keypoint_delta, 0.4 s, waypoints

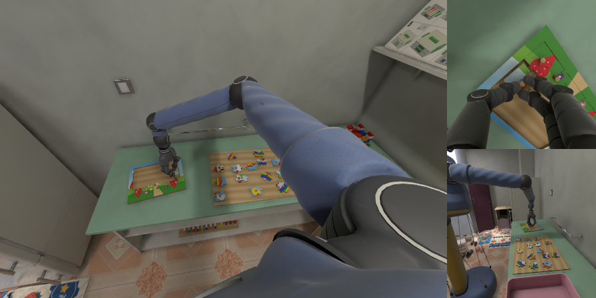R -310 838 645, 0 100 1, -46 1 -89, 0, tips 0 -13 176, 15 12 178, -15 4 176. Base. Head -31 45. Camera 900, 0 71 70, 100 0 0

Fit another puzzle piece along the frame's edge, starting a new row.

R504513495500501500501501500t500507497i500490496m500500500 B500500500
